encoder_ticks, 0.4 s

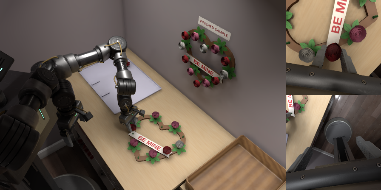R joints 135 0 -87 116 -69 41 -145, 316 21 418, 0 0 -100, 0 -100 0, 110. L joints 88 52 -108 121 -66 -18 134, 448 314 86, 16 -7 -99, -38 -93 0, 35. Torso joints 773. Base. Camera 700 -455 1190, -16 67 -72, 98 22 -2
3588,2050,1061,3368,1266,2516,402,110,3049,2643,814,3429,1298,1839,3568,35,773,0,0,2048

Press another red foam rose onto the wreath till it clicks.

3588,2050,1061,3368,1266,2516,402,110,3022,2642,811,3410,1319,1822,3544,33,773,0,0,2048
